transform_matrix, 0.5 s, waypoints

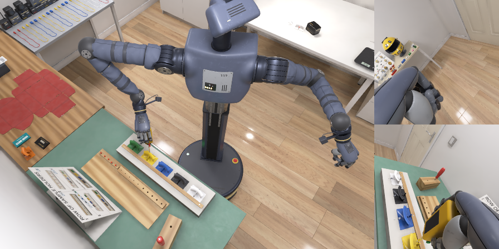R 243 -316 256, 17 11 -98, 93 31 20, 34, tips 2 18 123, 21 65 125, 4 69 126, -13 70 122, -28 87 110. L 301 567 343, 1 0 -100, -75 -67 0, 0, tips 21 -44 80, 18 -47 124, 6 -44 74, -10 -40 66, -22 -38 60. Base. Camera 897 37 1444, -53 -12 -84, -17 98 -3
right matrix: -0.324 0.931 0.170 0.243 0.945 0.308 0.113 -0.316 0.053 0.197 -0.979 0.256; gripper: 0.034; thumb: 0.002 0.018 0.123; index: 0.021 0.065 0.125; middle: 0.004 0.069 0.126; ring: -0.013 0.070 0.122; little: -0.028 0.087 0.110
left matrix: 0.665 -0.746 0.005 0.301 -0.746 -0.665 -0.001 0.567 0.004 -0.003 -1.000 0.343; gripper: 0.000; thumb: 0.021 -0.044 0.080; index: 0.018 -0.047 0.124; middle: 0.006 -0.044 0.074; ring: -0.010 -0.040 0.066; little: -0.022 -0.038 0.060
base: 0.000 0.000 0.000

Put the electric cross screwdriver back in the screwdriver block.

right matrix: -0.415 0.877 0.243 0.420 0.909 0.407 0.083 -0.238 -0.026 0.255 -0.966 0.240; gripper: 0.020; thumb: 0.008 0.061 0.108; index: 0.020 0.044 0.117; middle: 0.004 0.053 0.121; ring: -0.012 0.061 0.120
left matrix: 0.665 -0.746 0.005 0.301 -0.746 -0.665 0.000 0.566 0.004 -0.003 -1.000 0.343; thumb: 0.022 -0.044 0.080; index: 0.017 -0.049 0.125; middle: 0.006 -0.043 0.074; ring: -0.010 -0.040 0.067; little: -0.023 -0.039 0.060
